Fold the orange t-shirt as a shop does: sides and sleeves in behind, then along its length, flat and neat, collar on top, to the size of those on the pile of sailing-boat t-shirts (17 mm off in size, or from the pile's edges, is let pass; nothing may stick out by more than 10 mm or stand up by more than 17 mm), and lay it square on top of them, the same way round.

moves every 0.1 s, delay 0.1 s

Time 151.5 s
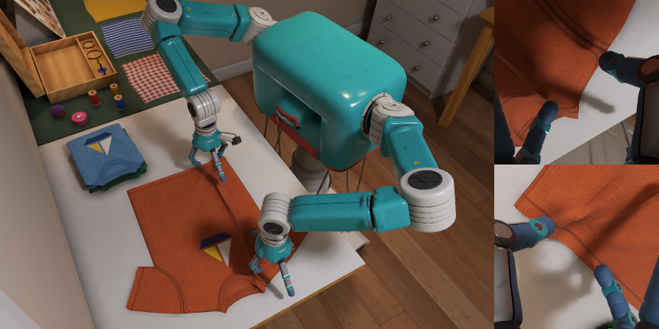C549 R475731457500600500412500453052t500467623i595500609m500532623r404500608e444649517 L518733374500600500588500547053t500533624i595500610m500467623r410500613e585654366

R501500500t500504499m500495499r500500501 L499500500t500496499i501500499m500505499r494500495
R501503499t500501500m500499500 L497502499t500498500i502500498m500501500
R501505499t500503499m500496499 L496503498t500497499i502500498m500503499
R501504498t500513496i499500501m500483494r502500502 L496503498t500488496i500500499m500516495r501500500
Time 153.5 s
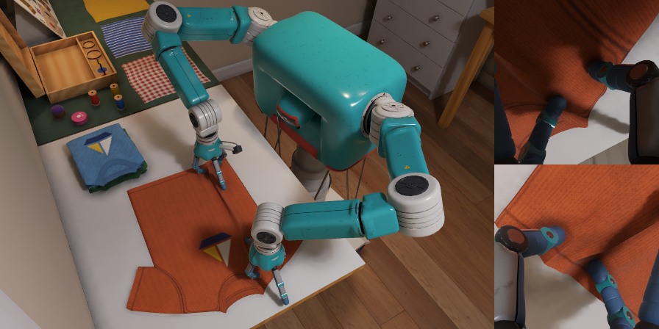C549 R476739456500600500412500453031t500478623i594500610m500522623r406500611e444654514 L514739372500600500588500547032t500523623i593500612m500477623r404500609e580658366

Rt500505500m500495500 Lt500495500m500505500
Rt500505500m500495500 Lt500495500m500505500
Lt500495500m500504500
Rt500504500m500496500 Lt500495500m500504500
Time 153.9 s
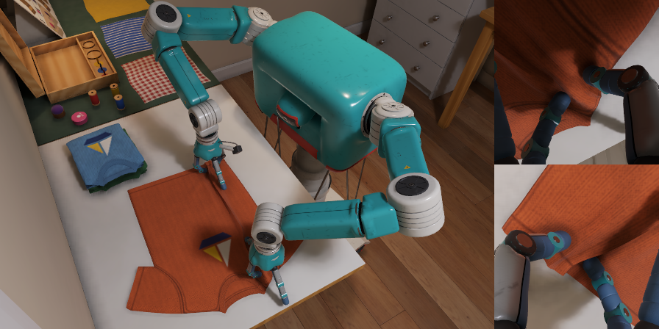C549 R476739456500600500412500453018t500485623i594500610m500516623r406500611e444654514 L514739372500600500588500547019t500516623i593500612m500483623r404500609e580658366

Rt500504500m500496500 Lt500496500m500504500
Rt500504500m500496500 Lt500496500m500504500
Rt500504500m500496500 Lt500496500m500504500
Rt500504500m500496500 Lt500496500m500504500
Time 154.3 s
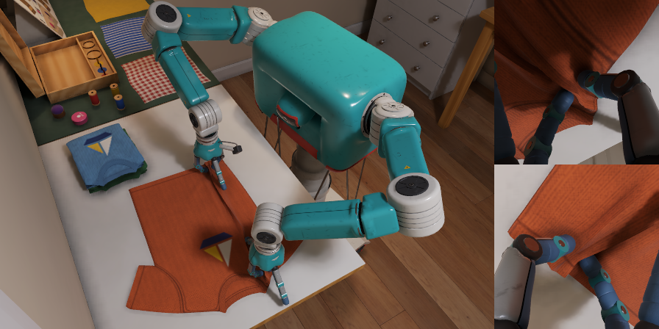C549 R476739456500600500412500453010t500490623i595500610m500513623r406500611e444654514 L514739372500600500588500547010t500510623i593500612m500487623r404500609e580658366

Rm500496500 Lt500496500m500504500
Rt500504500m500495500 Lt500496500m500504500
Rt500505500m500499500 Lt500496500m500504500
Lt500495500m500505500
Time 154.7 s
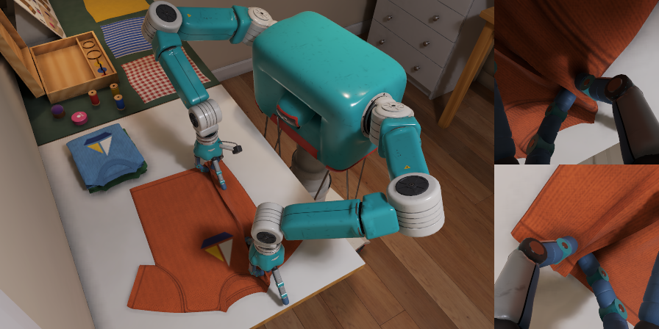C549 R476739456500600500412500453006t500492624i595500610m500511624r406500611e444654514 L514739372500600500588500547003t500507623i593500612m500490623r404500609e580658366

Rt500504498i501500499m500493497 Lt500497499m500501499
Rt500507496i499500501m500487494r500500499 Lt500495497i503500497m500508496
Rt500508494i496500504m500484492r503500503 Lt500491495i501500500m500514493r503500503
R500502501i494500505r505500504 Lt500490494i497500502m500515492r505500504
Ri493500505r505500504 Li495500504r505500504
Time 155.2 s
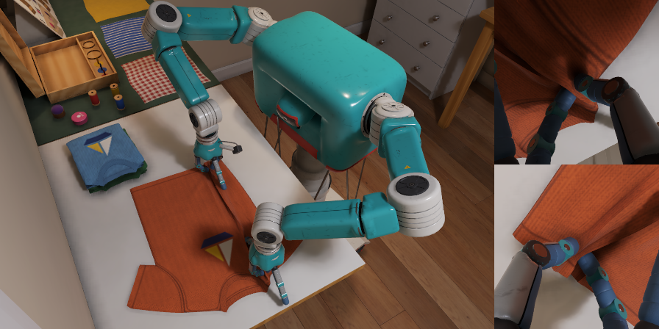C549 R476739456500600500412500453004t500493623i593500611m500510624r408500612e444654514 L514739372500600500588500547002t500506624i592500612m500490624r404500609e580658366

Rr505500503 Li495500504r505500504
Ri496500503r504500503 Li494500504r505500504
Ri495500503r503500502 Li496500503r505500504
Ri495500503r504500502 Lr506500504
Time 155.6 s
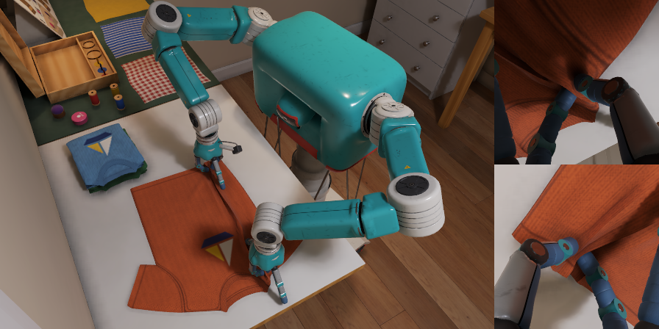C549 R476739456500600500412500453004t500493623i587500616m500510623r414500617e444654514 L514739372500600500588500547001t500505624i587500616m500491624r410500614e580658366

Ri497500502r502500501 Li497500502r504500503
Ri497500502r502500501 Li499500501
Rr504500502 Lr502500501
Ri499500500 Lr501500500
R500498501 L501498500
